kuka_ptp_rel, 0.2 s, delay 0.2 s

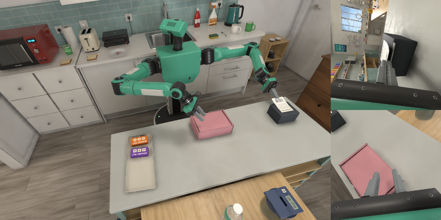R joints 105 34 -91 91 -79 55 4, 697 -45 160, 38 55 -74, 81 -58 -1, 30. L joints 110 93 -112 118 -146 27 -32, 617 500 96, 96 -5 -29, -29 1 -96, 0. Torso joints 457. Base. Camera 1289 -339 842, -72 11 -69, 22 97 -8

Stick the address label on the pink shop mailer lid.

L: PTP_REL {A1 1.36, A2 -0.76, A3 3.68, A4 1.11, A5 5.12, A6 4.44, A7 -3.02}
L: GRIP(0.3)
